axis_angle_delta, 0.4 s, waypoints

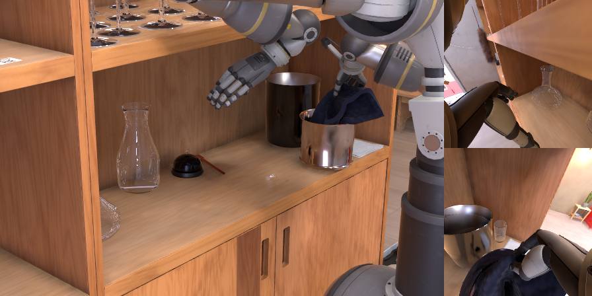R 498 -334 199, 48 5 -88, 0 -100 -6, 3, tips 13 32 103, 19 46 106, 8 48 106, -10 43 100, -23 69 92. L 429 195 315, 53 0 -85, -6 -100 -4, 81, tips 13 10 103, 18 -89 104, 3 -89 105, -11 -90 102, -24 -88 86. Camera -531 1321 718, 62 -71 -33, -75 -66 0

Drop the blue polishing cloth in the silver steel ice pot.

right position: 0.6 0.4 -0.3; rotation: 0.60 0.67 0.43 1.1; gripper: 0.0; thumb: 0.7 3.8 -2.5; index: -0.4 -2.8 -1.5; middle: -0.4 -1.4 -0.8; ring: 0.0 0.0 0.0; little: 0.0 0.0 0.0
left position: -0.1 0.0 0.0
